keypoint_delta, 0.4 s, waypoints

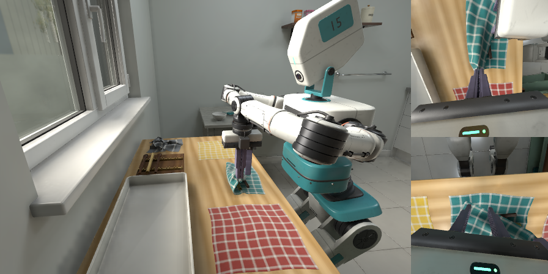R 176 460 849, 0 100 0, -11 0 -99, 48. L 118 405 706, -1 100 4, 100 0 10, 2. Base. Camera 485, -1 34 94, 100 1 0

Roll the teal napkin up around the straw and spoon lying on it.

R500508500499500495500500504 L500500498504500504496500504 B500500500
